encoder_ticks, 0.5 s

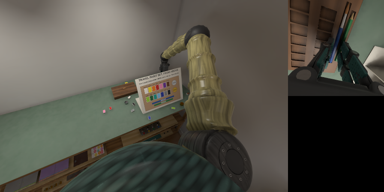R joints 115 43 4 61 -29 -61 80, 750 -729 44, -18 3 -98, -97 17 18, 20. Torso joints 658. Base. Head -33 48. Camera 117 -46 726, 56 -37 -74, -55 -83 0
3353,2539,2090,2747,1721,1357,2955,20,658,0,0,2048,1667,2590

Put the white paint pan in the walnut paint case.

3463,2476,2032,2934,1730,1451,3164,44,659,0,0,2048,1668,2590
